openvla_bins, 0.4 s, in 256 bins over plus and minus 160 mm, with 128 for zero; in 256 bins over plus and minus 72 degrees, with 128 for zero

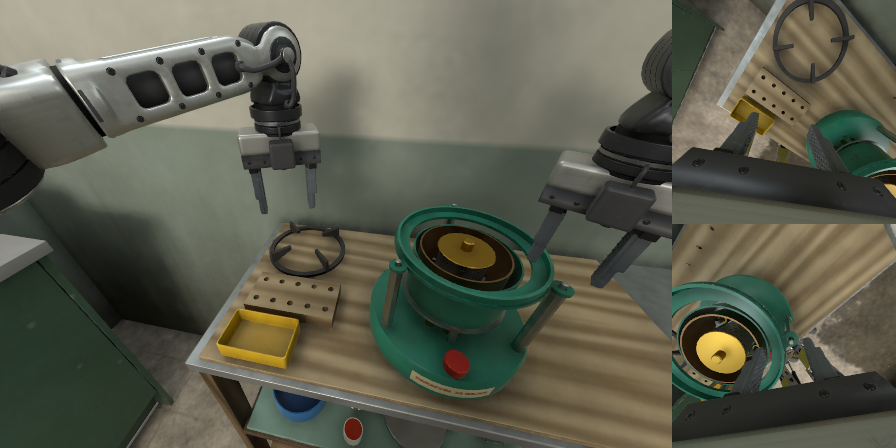R 279 46 307, 0 82 58, 75 38 -54, 53. L -81 -36 429, 0 82 57, 97 -13 19, 68. Base. Camera 459, 0 -82 -58

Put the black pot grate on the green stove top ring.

128 128 128 128 128 128 122 128 128 128 128 128 128 160 128 128 126
